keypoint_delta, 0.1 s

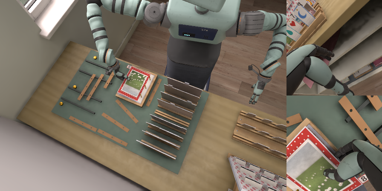R -198 1010 514, 75 55 -36, -49 84 24, 17, tips 13 23 104, 17 53 106, 3 51 105. L 520 1111 430, 0 100 1, 26 -1 96, 81, tips 13 10 103, 18 -89 104, 3 -90 105. Base. Camera 1832, -10 92 37, 99 10 0

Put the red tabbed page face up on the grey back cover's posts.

R508487496483533508469532515t500500500i501501499m500504500 L500500500 B500500500
